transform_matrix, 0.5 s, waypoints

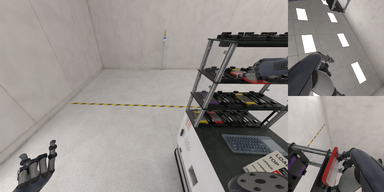R 380 -690 485, 69 -39 -61, 50 87 1, 47, tips 16 6 125, 15 91 125, 7 45 62, -10 43 56, -22 42 50. L 403 245 351, 83 11 55, 14 91 -39, 72, tips 15 12 123, 15 -106 123, 6 -44 74, -10 -41 66, -22 -39 59. Base. Head -20 34. Camera 132 -30 680, 77 -28 -56, -34 -94 0
right matrix: -0.525 0.499 0.690 0.380 0.315 0.867 -0.387 -0.690 -0.791 0.014 -0.612 0.485; gripper: 0.047; thumb: 0.016 0.006 0.125; index: 0.015 0.091 0.125; middle: 0.007 0.045 0.062; ring: -0.010 0.043 0.056; little: -0.022 0.042 0.050
left matrix: 0.546 0.137 0.827 0.403 -0.396 0.912 0.110 0.245 -0.739 -0.387 0.552 0.351; gripper: 0.072; thumb: 0.015 0.012 0.123; index: 0.015 -0.106 0.123; middle: 0.006 -0.044 0.074; ring: -0.010 -0.041 0.066; little: -0.022 -0.039 0.059
base: 0.000 0.000 0.000
head: -0.351 0.601

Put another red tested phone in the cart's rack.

right matrix: -0.528 0.484 0.698 0.484 0.293 0.875 -0.386 -0.717 -0.797 0.001 -0.604 0.478; gripper: 0.031; thumb: 0.017 0.029 0.123; index: 0.017 0.064 0.124
left matrix: 0.545 0.137 0.827 0.405 -0.395 0.912 0.109 0.244 -0.740 -0.386 0.551 0.351; middle: 0.006 -0.044 0.073; ring: -0.010 -0.040 0.065; little: -0.021 -0.039 0.059
